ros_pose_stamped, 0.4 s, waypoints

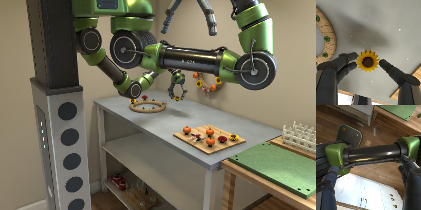R 173 -375 1350, 0 1 -100, 48 -88 -1, 126, tips 0 -75 146, 12 74 147, -12 74 147. L 677 273 923, 0 -1 -100, 34 -94 1, 46, tips 0 32 146, 12 -31 147, -12 -32 147. Base. Camera -362 -985 1371, 55 78 -30, 82 -58 1
right_pose: {position: {x: 0.1729, y: -0.3745, z: 1.3504}, orientation: {x: -0.969, y: -0.247, z: 0.001, w: 0.006}}
right_gripper: {position: 0.1261}
right_thumb: {thumb_x: 0.0000, thumb_y: -0.0749, thumb_z: 0.1456}
right_index: {index_x: 0.0115, index_y: 0.0736, index_z: 0.1467}
right_middle: {middle_x: -0.0115, middle_y: 0.0736, middle_z: 0.1467}
left_pose: {position: {x: 0.6768, y: 0.2729, z: 0.9226}, orientation: {x: 0.985, y: 0.171, z: -0.002, w: 0.004}}
left_gripper: {position: 0.0463}
left_thumb: {thumb_x: 0.0000, thumb_y: 0.0319, thumb_z: 0.1458}
left_index: {index_x: 0.0115, index_y: -0.0311, index_z: 0.1470}
left_middle: {middle_x: -0.0115, middle_y: -0.0318, middle_z: 0.1468}
base: {forward: 0.0000, left: 0.0000, turn_left: 0.000}

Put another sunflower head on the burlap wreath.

right_pose: {position: {x: 0.1729, y: -0.3738, z: 1.3506}, orientation: {x: -0.969, y: -0.247, z: 0.002, w: 0.005}}
left_pose: {position: {x: 0.6942, y: 0.4511, z: 0.9196}, orientation: {x: 0.952, y: 0.305, z: -0.002, w: -0.001}}
left_gripper: {position: 0.0447}
left_thumb: {thumb_x: 0.0000, thumb_y: 0.0308, thumb_z: 0.1457}
left_index: {index_x: 0.0115, index_y: -0.0302, index_z: 0.1468}
left_middle: {middle_x: -0.0115, middle_y: -0.0305, middle_z: 0.1467}
base: {forward: 0.0002, left: 0.0002, turn_left: 0.000}
